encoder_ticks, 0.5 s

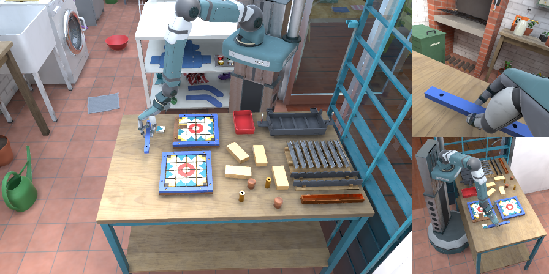R joints 26 64 104 -33 39, 597 -229 76, 37 24 -90, 55 -83 1, 7, tips 16 30 124, 16 61 126, 7 44 66. Torso joints 818. Base. Camera 1339 546 1067, -61 -38 -70, -52 85 0
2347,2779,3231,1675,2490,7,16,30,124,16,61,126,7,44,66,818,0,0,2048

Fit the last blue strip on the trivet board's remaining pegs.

2373,2733,3497,1471,2459,0,16,38,122,17,53,123,7,45,63,818,0,0,2048
